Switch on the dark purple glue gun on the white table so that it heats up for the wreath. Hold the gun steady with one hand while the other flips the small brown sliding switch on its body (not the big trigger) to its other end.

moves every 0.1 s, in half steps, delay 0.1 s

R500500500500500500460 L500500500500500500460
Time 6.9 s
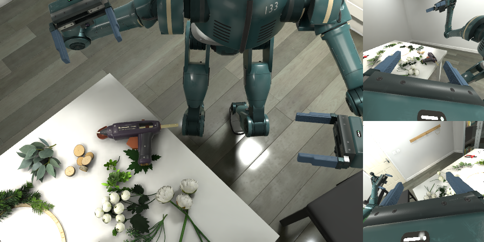C565 R452632352537517409407515465110e412693417 L561661316402512517521531593110e631703362

R501510503502498501460 L491506505501498498460
R504526506503496503460 L478516515502496494460
R505550513506492507460 L460532528505494489464
R509576519509490510460 L440548539508490486500
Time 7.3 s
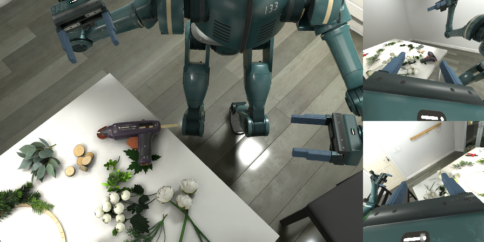C565 R453637353539520410408513463080e413698416 L557665319403516515519529594080e631705363

R510590522512488514460 L427558547510488482500
R510594522512486514460 L425562548510486482500
R510594522512484512460 L425560548510486482500
R511594520512486512460e541566522 L425562548510486482500
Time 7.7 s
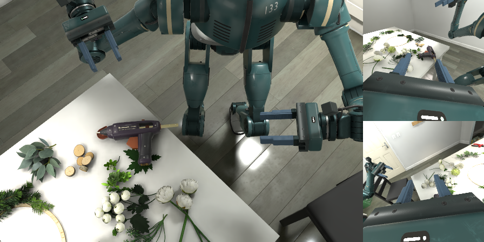C565 R455657358546530416411508455044e422714416 L541677329404528507513520597062e632711367

R511594520512486514460e537556546 L426562546510488482500
R510594522512486514465e534548567 L426562545510488482500
R510594522513486514500e535540576 L425562544511486481500
R511592520512486512500e535532580 L425562544510486482500e460514492
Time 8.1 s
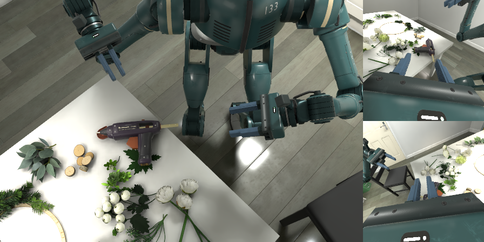C565 R457677362550541424416504446008e430725428 L525691339409541501506511599062e628714367

R511592520512486512500e540528574 L425562542508488482500e451516492
R509594519512486512500e538520578 L426564540511488481500
R510594517512486514500e541516568 L425564537510486482500
R510596517512486514500e540514559 L424568535510486482500
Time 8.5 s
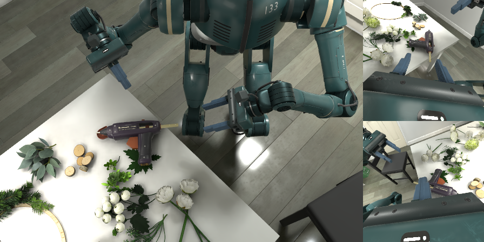C565 R460697366553552433421501438000e439730444 L509704348415552495497504600062e616717365

R509594515510486511500e537504566 L424568530508488482500
R508594512509490508500e540500563 L423568528506490485500
R508586508506494507500 L426564520504494491500
R507576503 L434558513
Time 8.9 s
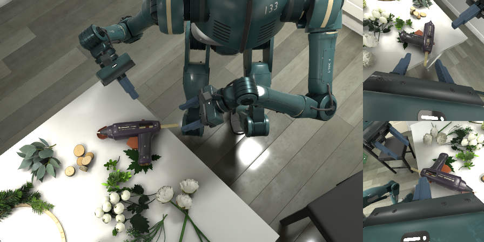C565 R462717369554560441426500432000e448732456 L492719354421561492491500600062e601721366

R506558501 L449544506
R504538502 L469530502
R502518501 L485516500
hold
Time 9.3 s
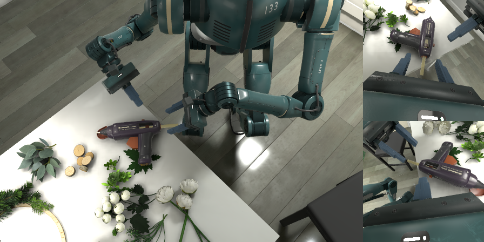C565 R463726369554560441426500432000e455734460 L484725355422562492490500600062e596723368

R501502498
L501500498
hold
R500502500 L496506500
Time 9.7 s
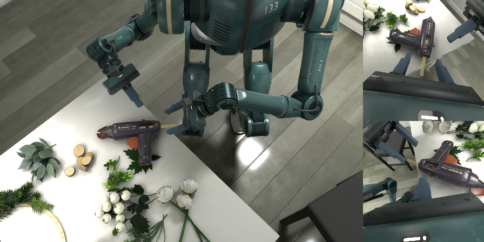C565 R463726369554560441426500432000e455734460 L484726355422562492490500600062e596723368

R502510496 L490514502
R505520493 L481526505
R507526490 L470536504
R508528491 L465540505
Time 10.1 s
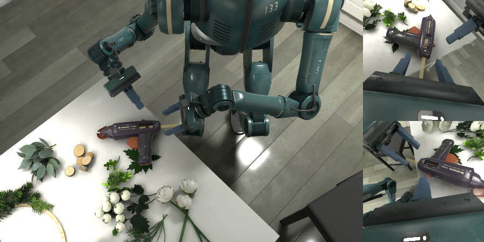C565 R464730368554560441426500432000e457734460 L480731356422561492490500600062e593724369

R507528490 L468536504500500500492
R505522493 L476526500
R504514495 L483516499
R501506498 L492508499
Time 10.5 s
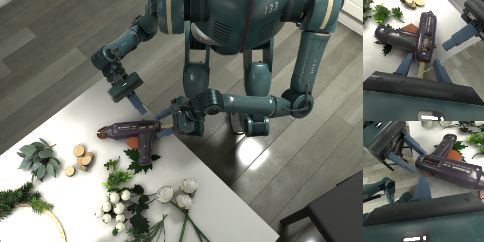C565 R465734366554560441426500432000e459735461 L474737356422562493491500600054e589725371

hold
R500500500
L500500500500500500460
L500500500500500500460
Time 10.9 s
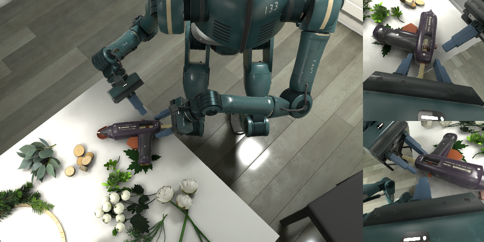C565 R465735366554560441426500432000e459735461 L474737356421561493491500600050e589725371

L500500500500500500460
L500500500500500500460
hold
hold
